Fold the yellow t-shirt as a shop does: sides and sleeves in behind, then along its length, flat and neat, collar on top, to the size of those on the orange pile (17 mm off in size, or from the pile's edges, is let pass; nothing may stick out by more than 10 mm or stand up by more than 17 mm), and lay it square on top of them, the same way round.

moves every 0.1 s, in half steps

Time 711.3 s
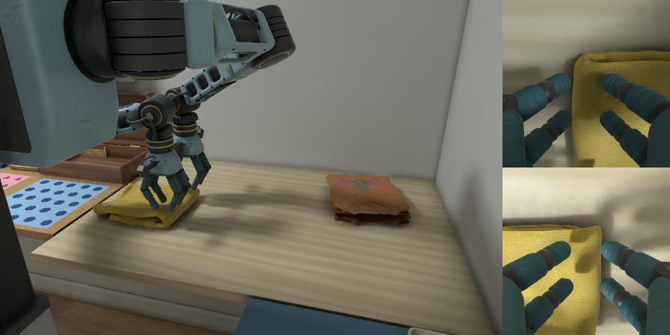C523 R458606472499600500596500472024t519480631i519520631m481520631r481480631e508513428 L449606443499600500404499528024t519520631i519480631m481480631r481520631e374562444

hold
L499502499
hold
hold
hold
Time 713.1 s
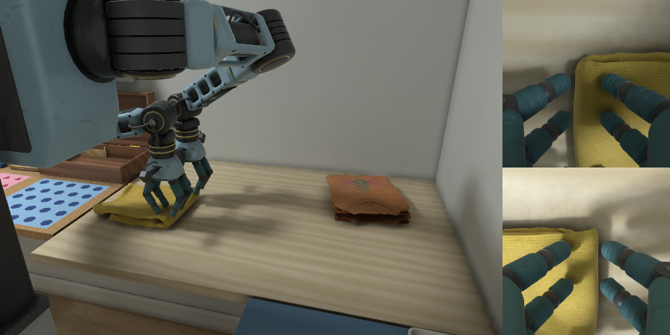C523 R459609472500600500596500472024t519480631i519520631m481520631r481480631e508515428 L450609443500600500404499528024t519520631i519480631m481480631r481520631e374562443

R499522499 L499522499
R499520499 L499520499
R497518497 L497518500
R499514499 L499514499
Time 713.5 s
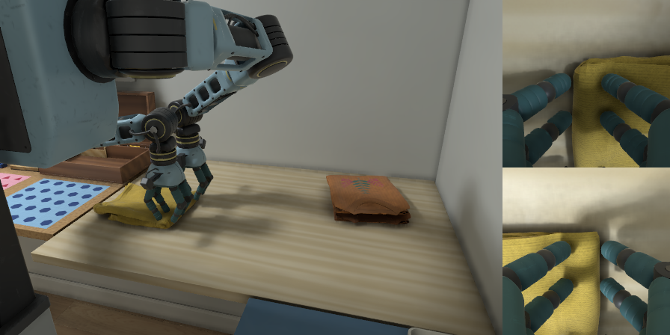C523 R458613472500600500596500472024t519480631i519520631m481520631r481480631e507517428 L450613443500600500404499528024t519520631i519480631m481480631r481520631e374563443

R499510499 L499510499
L499506499r500500501
hold
hold
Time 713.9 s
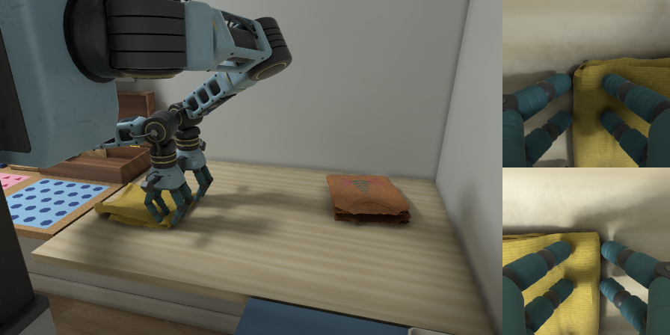C523 R458614472500600500596500472024t519480631i519520631m481520631r481481631e506518428 L450614443500600500404499528024t519520631i519480631m481480631r481520631e374563442

hold
Rr500499501 Lr500499500
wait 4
Rr500498500
hold
Rt500501500i500498500m500499500r500501500 Lt500499500i500501500r500498500
R497502500t500505500i500495500m500495500r500505500 L499502499t500495500i500505500m500504500r500495500
Ri500495500 L496504499r500495500
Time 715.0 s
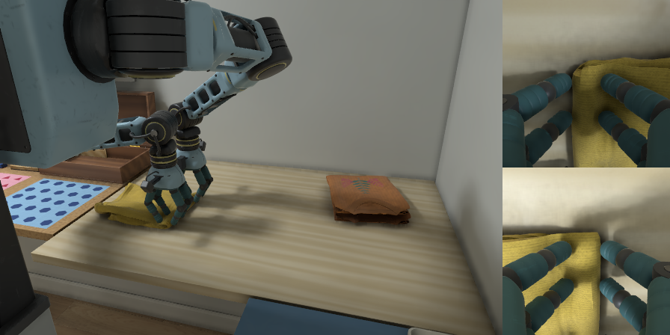C523 R458614472500600500596500472021t519482631i519518631m481519631r481482631e506518428 L450614443500600500404499528021t519518631i519481631m481480631r481518631e374563442

R494502500t500505500i500495500m500495500r500505500 Lt500495500i500505500m500504500r500495500
Rt500505500i500494500m500495500r500505500 L494502500t500495500i500505500m500504500r500495500
R496502499t500505500i500494500m500495500r500505500 Lt500495500i500505500m500504500r500495500
R496502499t500505500i500494500m500495500r500505500 L494500500t500495500i500505500m500504500r500494500
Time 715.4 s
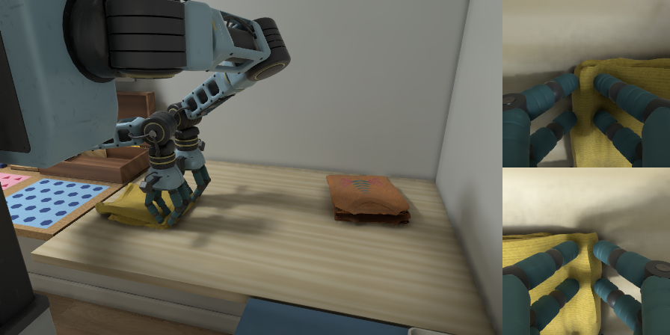C523 R458614472500600500596500472009t519487631i519513632m481514631r481486631e506518429 L449614443500600501404499528010t519513631i519487631m481484631r481514631e373563442

R494502500t500506500i500494500m500495500r500505500 Lt500494500i500505500m500505500r500494500
Rt500506500i500493500m500494500r500506500 L494502500t500494500i500505500m500505500r500494500
Rt500506499i500493499m500494499r500506499 Lt500494500i500506500m500506500r500493500
Rt500502499i500491498m500493499r500507499 Lt500493499i500507499m500507499r500492499
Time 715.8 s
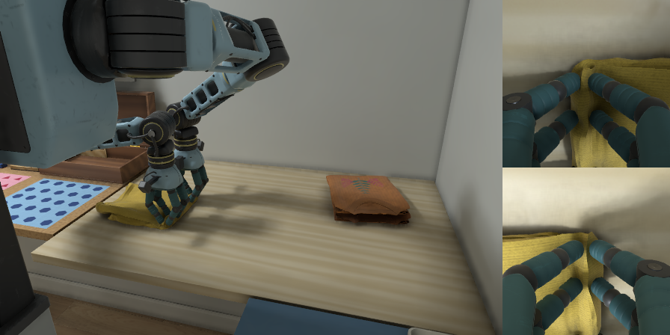C523 R457614472500600500596500472003t519491632i519510633m481511632r481489632e505518429 L449614443500600501404499528004t519508632i519488633m481486632r481510632e372563443

R499502499i500496498m500492499r500507499 L499502499t500498499i500504499m500505499r500497499
Rt500504498i500494497m500496498r500504498 Lt500484492i500523488m500522489r500478488
Rt500516492i500476487m500479488r500521488 Lt500474484i500538475m500537477r500464475
Rt500526485i500462474m500464475r500536475 Lt500468477i500546462m500543465r500457463
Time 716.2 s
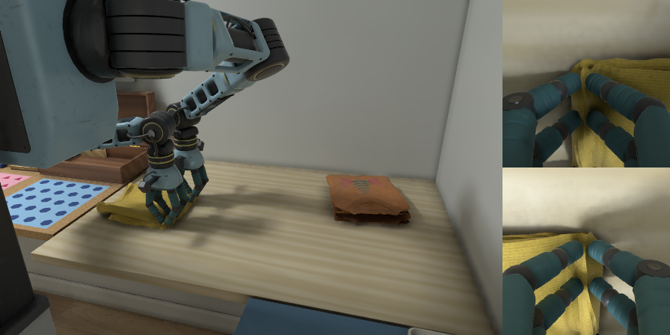C523 R457614472500600500596500472001t519491631i519509632m481509632r481491631e505518429 L449614443500600501404499528001t519506632i519489633m481489631r481507631e372563443

Rt500531479i500455462m500458465r500542465 Lm500542466r500458464
Lt500469478
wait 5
R499498499 L499498499
R499494499 L499494499
R497488500 L499488499
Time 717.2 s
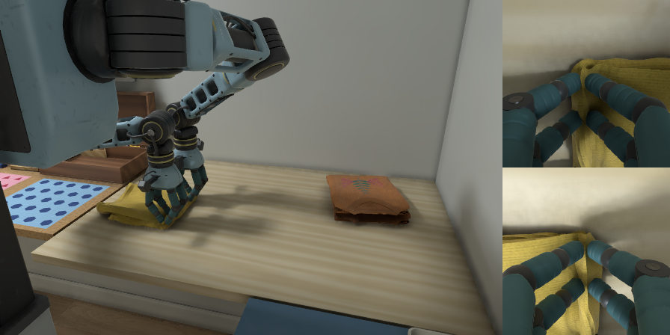C523 R457614472500600500596500472000t519492631i519508632m481508631r481491631e505518429 L448614443500600500404500528001t519506631i519489632m481490631r481506631e372563443

R497482500 L497482500
R494474500 L496474499i500545463
R494468500 L494468500
R492462500 L492462500
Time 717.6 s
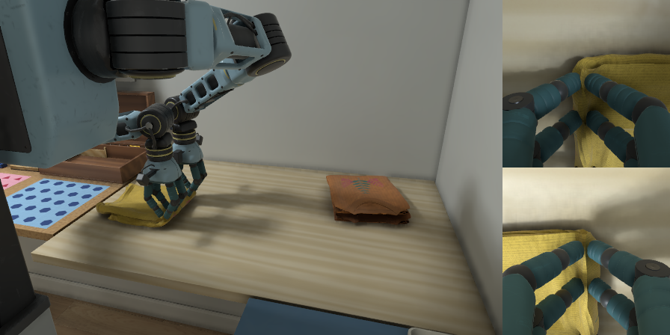C523 R456610473500600500596500472000t519492631i519508632m481508631r481491631e506516429 L448609443500600500404500528001t519506631i519489632m481490631r481506631e372563443

R489460500 L490460501
R487458501 L487458501
R486460503 L487460501
R490470501 L490472501
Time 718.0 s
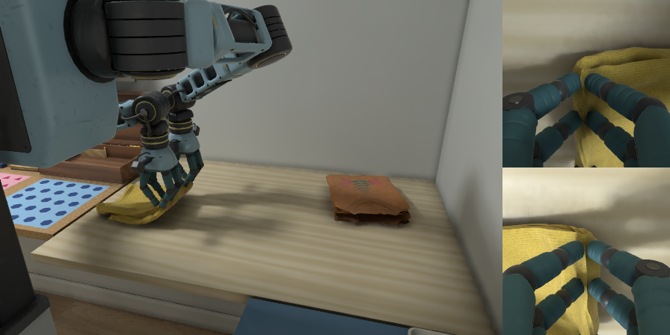C523 R454603473500600500596500472000t519492631i519508632m481508631r481491631e506513429 L446603444500600501404500528001t519506631i519489632m481490631r481506631e371562445

hold
hold
L499498499
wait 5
R496492499 L496492499
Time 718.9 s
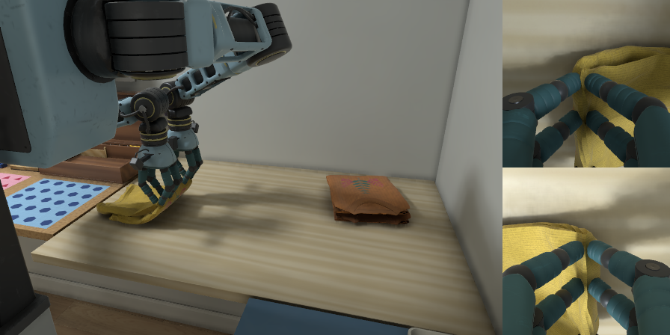C523 R454602473500600500596500472000t519492631i519508632m481508631r481491631e506512429 L446602444500600500404500528001t519506631i519489632m481490631r481506631e371561446

R494484500 L494484500
R493478501 L492478500
R491476503500502500500 L490478501
R491474503 L490476501500502500500
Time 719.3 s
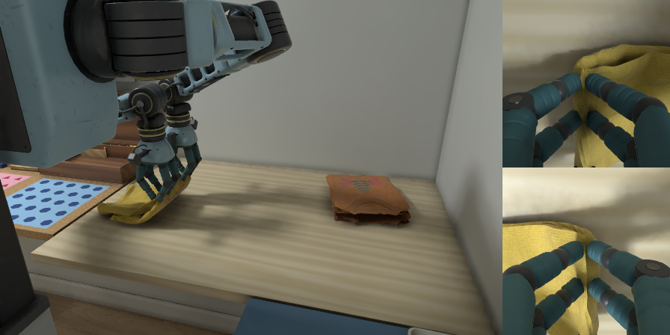C523 R453599474500600500596500472000t519492631i519508632m481508631r481491631e506510429 L445599444500600500404500528001t519506631i519489632m481490631r481506631e370561446

R493474501501502501500 L491474503500502503500
R493472501501502501500 L491472503500504503500
R494472500500504503500 L491470503
R493468501e500480500 L490468501501504501500e499494507
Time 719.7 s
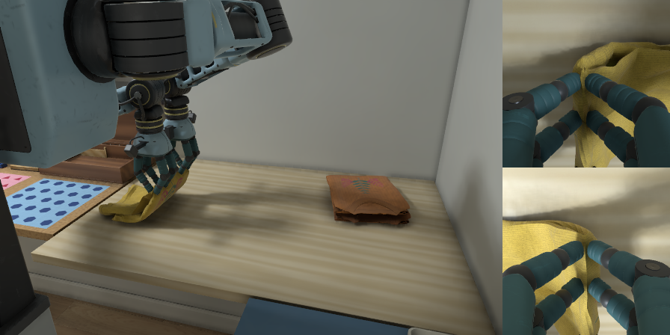C523 R452594474499600501595501470000t519492631i519508632m481508631r481491631e507508429 L443594445499600500405499530001t519506631i519489632m481490631r481506631e370560448

R494466503501504501500 L490468501501504501500e501488513
R494464503501504501500 L490464501500504503500
R496462501501506501500 L491462503500506503500
R500458500500508503500 L493460504501506504500e507474524
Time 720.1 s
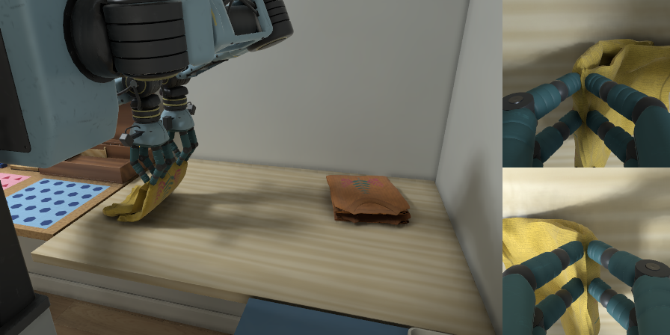C523 R451588475498600501595503468000t519492631i519508632m481508631r481491631e507505428 L442588446498600501405498532000t519506631i519489632m481490631r481506631e371558450

R503456500500508503500 L496458504501508504500e507464533
R506452500501510504500 L496454504501508504500e507452541
R506452500501510504500 L496450504501512504500e507446544
R507448499501512504500i500457463 L496446504501514504500e508442543
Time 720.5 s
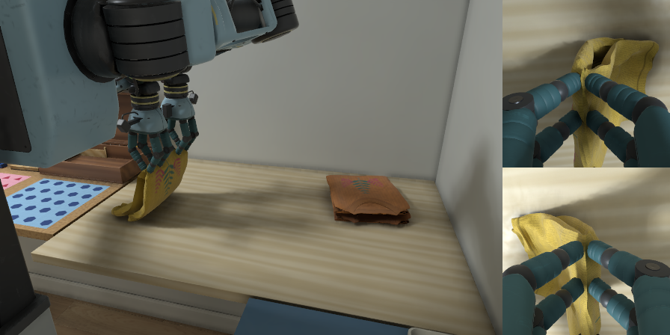C523 R452580475496600502593505463000t519492631i519508632m481508631r481491631e510501426 L441581447496600502407495537000t519506631i519489632m481490631r481506631e372551456

R511446500501516504500 L494444506503516506500e509438541
R513444499503518506500 L494444506503518506500e511436537
R514444497503520506500 L496444507503518506500e510436533
R516446496503520506500 L497446508503520506500e511438528
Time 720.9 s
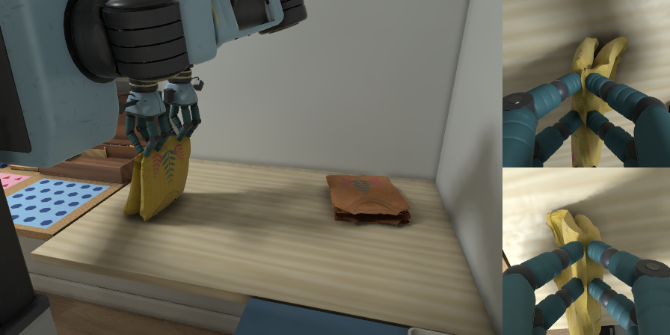C523 R455571475493600504588508454000t518492631i519508632m481508631r481491631e513497423 L440571448493600504412492546000t519506631i519489632m481490631r481506631e374540462

R518446496503522506500 L499448507503522506500e510440524
R523448495503522506500 L504450507503522506500e514442520
R530448493501524504500 L510450504501524504500e518442516
R538450490501524504500 L518450504501524504500e525440512
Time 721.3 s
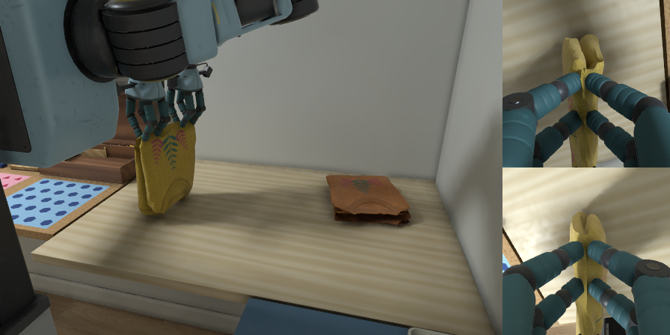C523 R458562475490599507581512443000t518492631i519508632m481508631r481491631e518494418 L441562450491599507419488557000t519506631i519489632m481490631r481506631e376530466

R545452486503524503500 L524450502501524504500e528434509
R551456484503524503500 L531454500503524503500e532428505
R555460482503526503500 L535458499503526503500e531432500
R555464482501526501500 L537464500503526503500e533432496
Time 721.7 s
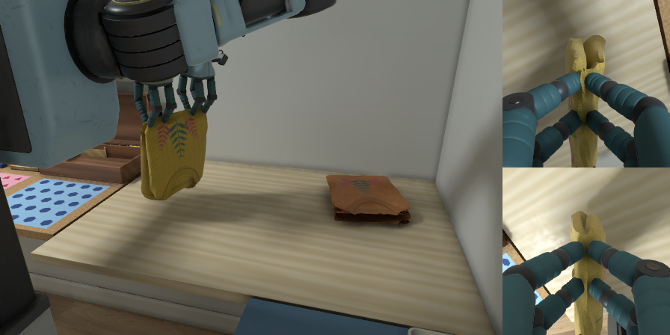C523 R467554472489599510572515432000t518492631i519508632m481508631r481491631e524491410 L446554450489599510428486568000t519506631i519489632m481490631r481506631e381518467

R555470482501524501500 L537470500501524501500e530440493
R551476484500522500500 L537478500503522500500e527442493
R548482484500520500500 L535482499503520500500e527444488
R547486485500518500500 L533486499503518500500e524452488
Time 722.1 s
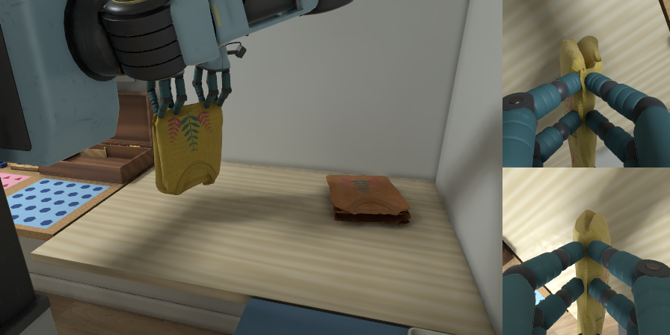C523 R477550470490599512561516423000t518492631i519508632m481508631r481492631e529491402 L453550451490599513439484577000t519506631i519489632m481490631r481506631e387507465

R545488483501518501500 L533486499500518500500e524454485
R544486485501516501500 L533486499500516500500e523454483
R541490485500516500500 L533490499501516499500e524458482
R540490486501516499500 L531490497501514499500e524470482
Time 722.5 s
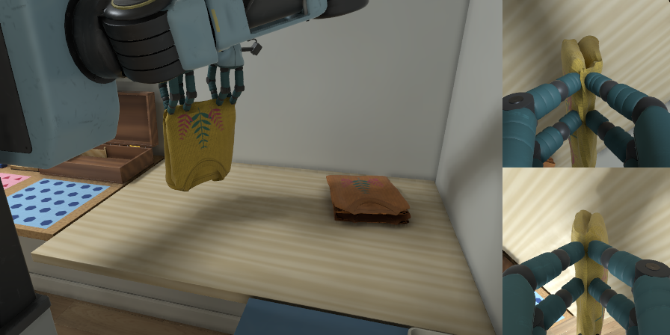C523 R484548467490599514554517418000t518492631i519508632m481508631r481492631e532492395 L459548451490599514446483582000t519506631i519489632m481490631r481506631e391500462

R538492485501514499500 L531490497501514499500
R536494485500512500500 L528492497500514500500
R534494486500512500500 L528494497501512499500
R533494488499512499500 L527496496501512499500
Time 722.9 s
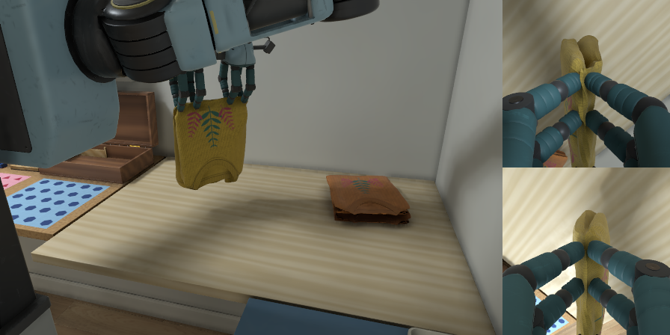C523 R492547465491598515547517413000t518492631i519508632m481508631r481492631e534493390 L465547450491599515454483587000t519506631i519489632m481490631r481506631e395497459

R530494488499510499500 L524496496501510499500
R528496489500510500500 L523496497500510500500
R526496489500508500500 L521496496500508500500
R524496490501508499500 L520496497501508499500
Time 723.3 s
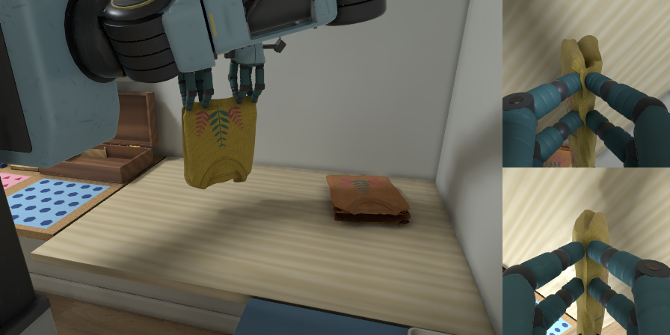C523 R497546463492598515542517411000t518492631i519508632m481508631r481492631e536494386 L469546450492599515458483589000t520506631i519489632m481490631r481506631e399497456

R524496490501508499500 L520498497501508499500
R521498490501508499500 L518498499
R520498492500506500500 L517498497500506500500
R513498493 L511498497
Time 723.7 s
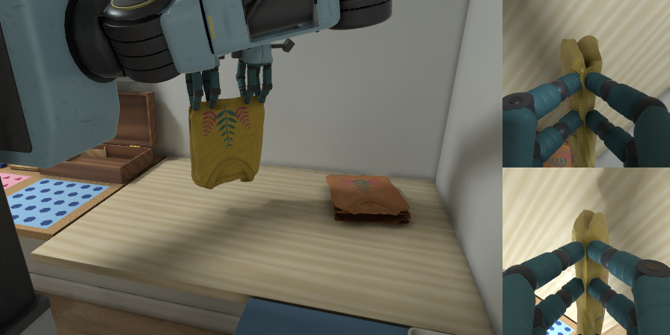C523 R501546462493598516538518409000t518492631i519508632m481508631r481492631e537496383 L473546450493598516462483591000t520506631i519489632m481490631r481506631e402497454

hold
R499500499500502500500
hold
hold
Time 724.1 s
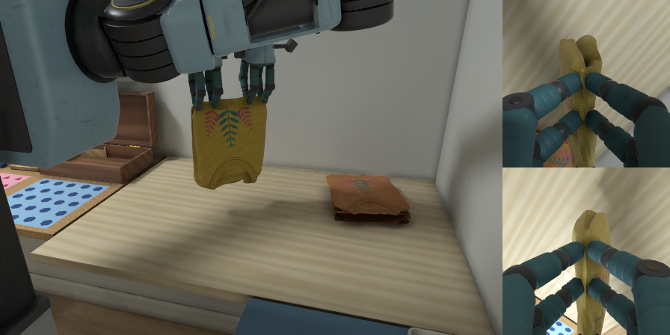C523 R503546461493598516537518409000t518492631i519508632m481508631r481492631e537496382 L475546450493598516463483591000t520506631i519489632m481490631r481506631e403497453

R497498497
hold
hold
hold
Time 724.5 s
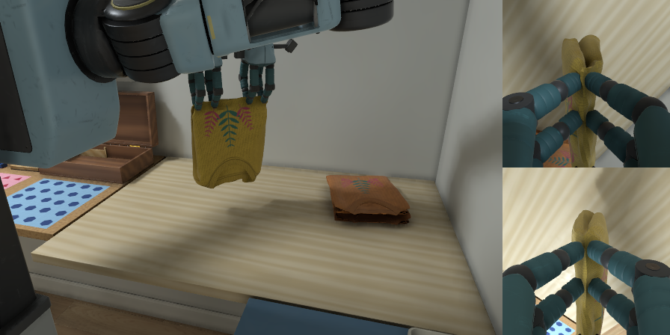C523 R503546461493598516537518409000t518492631i519508632m481508631r481492631e537496382 L475546450493598516463483591000t520506631i519489632m481490631r481506631e403497453

hold
hold
hold
hold
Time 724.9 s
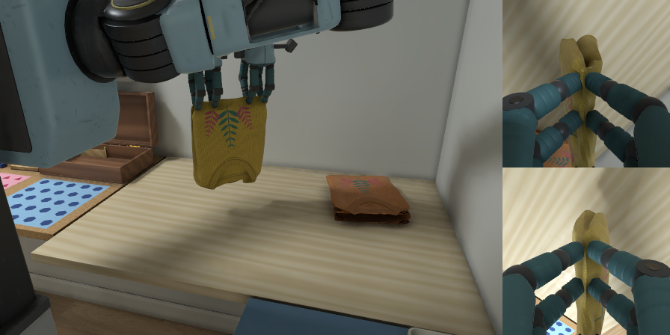C523 R503546461493598516537518409000t518492631i519508632m481508631r481492631e537496382 L475546450493598516463483591000t520506631i519489632m481490631r481506631e403497453

hold
hold
hold
Re494476500
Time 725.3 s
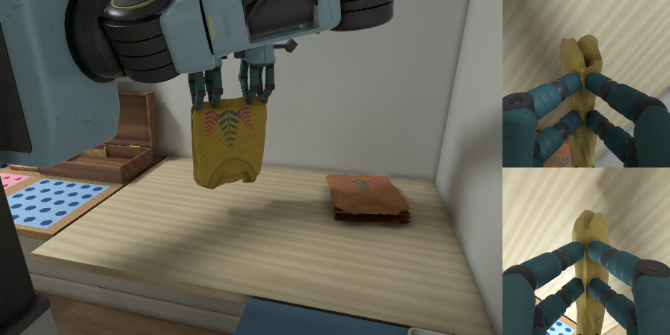C523 R503546461493598516537518409000t518492631i519508632m481508631r481492631e537496382 L475546450493598516463483591000t520506631i519489632m481490631r481506631e403497453

Re490460498
Re486446497
Re483442497
Re479436498
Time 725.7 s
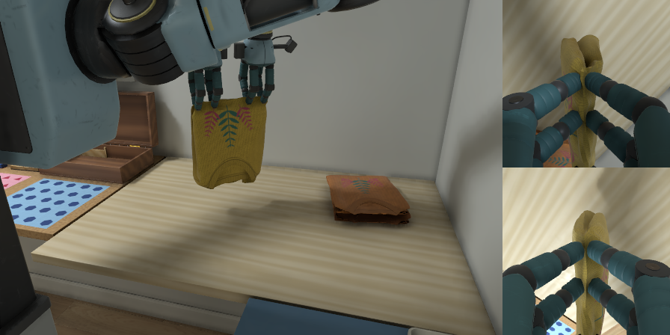C523 R503546461493598516537518409000t518492631i519508632m481508631r481492631e535488381 L475546450493598516463483591000t520506631i519489632m481490631r481506631e403497453

Re475434500
Re470434501
hold
hold
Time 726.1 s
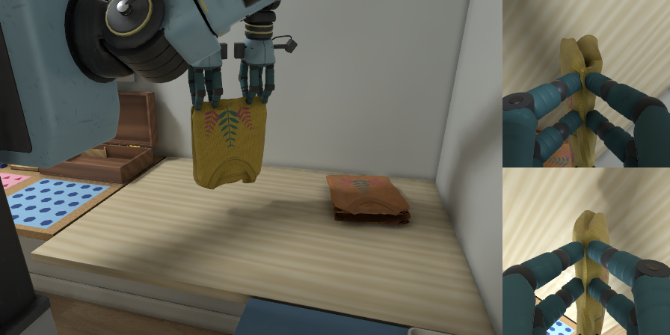C523 R503546461493598516537518409000t518492631i519508632m481508631r481492631e531477381 L475546450493598516463483591000t520506631i519489632m481490631r481506631e403497453

Re494490503 L497498497
hold
hold
hold
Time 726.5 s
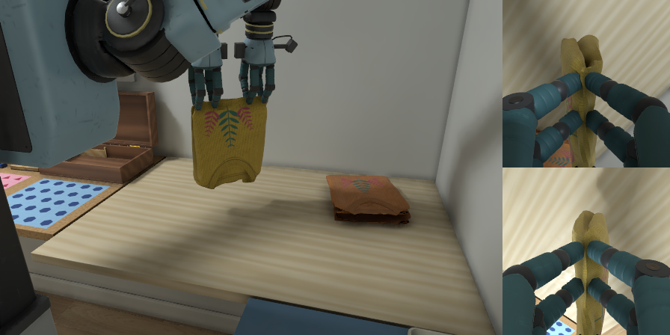C523 R503546461493598516537518409000t518492631i519508632m481508631r481492631e530476381 L475546450493598516463483591000t520506631i519489632m481490631r481506631e403497453

hold
hold
hold
hold
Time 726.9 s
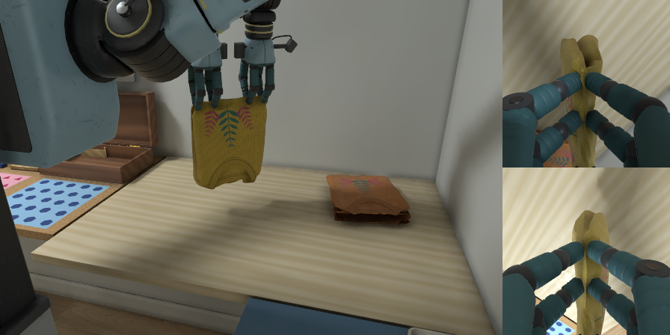C523 R503546461493598516537518409000t518492631i519508632m481508631r481492631e530476381 L475546450493598516463483591000t520506631i519489632m481490631r481506631e403497453

hold
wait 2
B503498495
B509493484
B517487468
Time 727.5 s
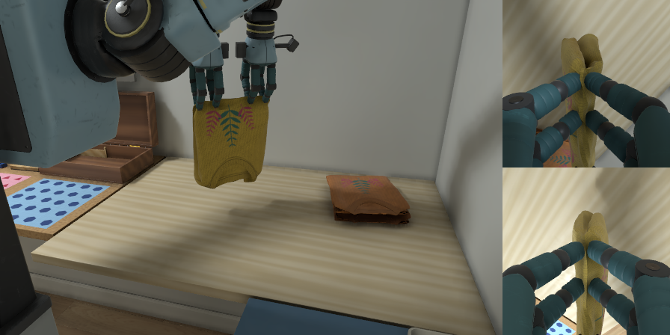C523 R505546460494598516535517408000t518492631i519508632m481508631r481492631e531476380 L477546449494598516464483592000t520506631i519489632m481490631r481506631e406497454

B525480454
R507502501 B532474442
B536470433
B539468426
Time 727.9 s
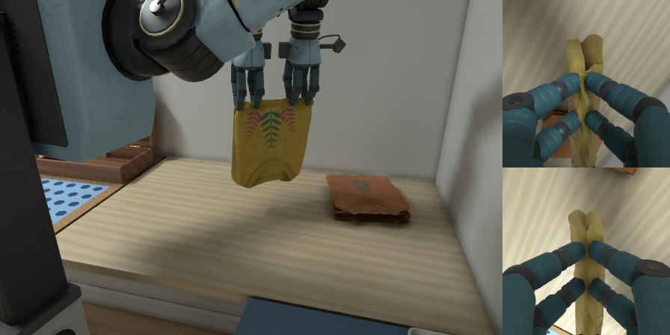C523 R532546453496598517520517404000t518492631i519508632m481508631r481492631e545476369 L502546447496599517479483596000t520506631i519489632m481490631r481506631e432497462

B540467424
B539467425
B536469430
B533473437
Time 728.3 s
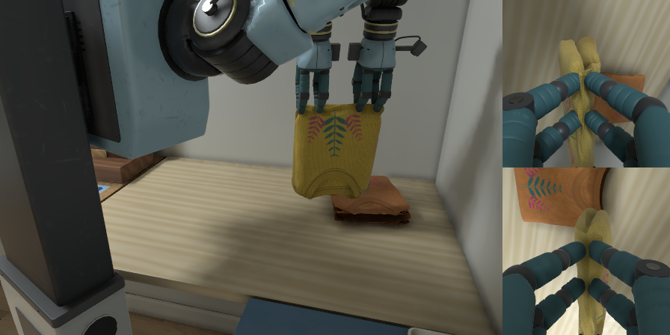C523 R565546436500598518499518402000t518492631i519508632m481508631r481492631e559476351 L535546436500598517500483598000t520506631i519490632m481490631r481506631e469497466

B528478448
B521483462
B512490477
hold
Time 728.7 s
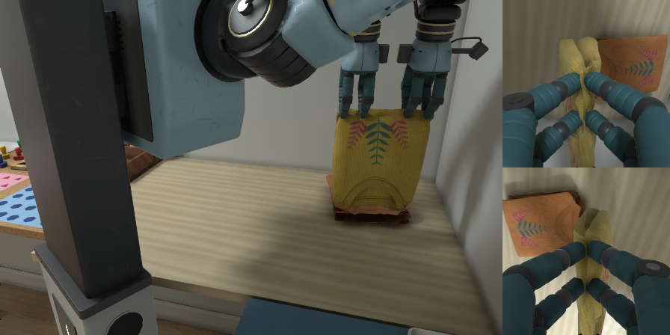C523 R582547423502598518487518402000t518492631i519508632m481508631r481492631e566476340 L552546427501598517512483598000t520506631i519490632m481490631r481506631e490497465

hold
hold
hold
hold
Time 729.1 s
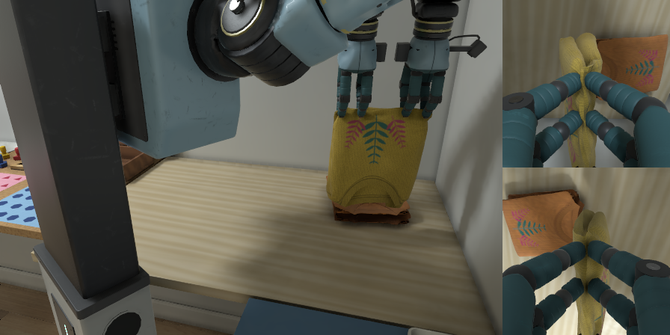C523 R580546423503598517487518402000t518493630i519508632m481508631r481492631e565476340 L550546427502598517512483598000t520506631i519490632m481490631r481506631e490497465

hold
hold
hold
hold
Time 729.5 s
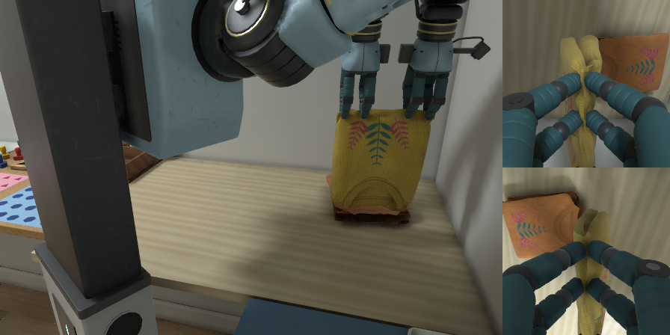C523 R581546423502598517487518402000t518493630i519508632m481508631r481492631e565476340 L551546427502598517512483598000t520506631i519490632m481490631r481506631e490497465

hold
hold
hold
hold
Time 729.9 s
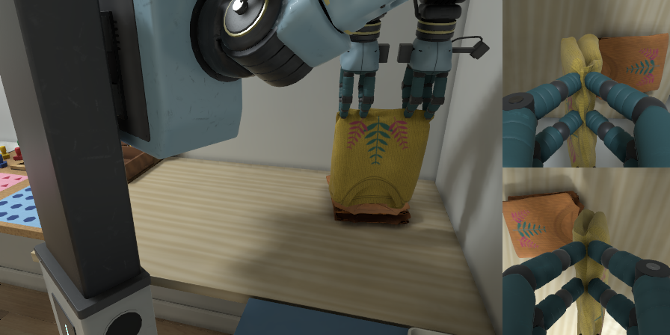C523 R581546423502598517487518402000t518493630i519508632m481508631r481492631e565476340 L551546427502598517512483598000t520506631i519490632m481490631r481506631e490497465

hold
hold
hold
hold
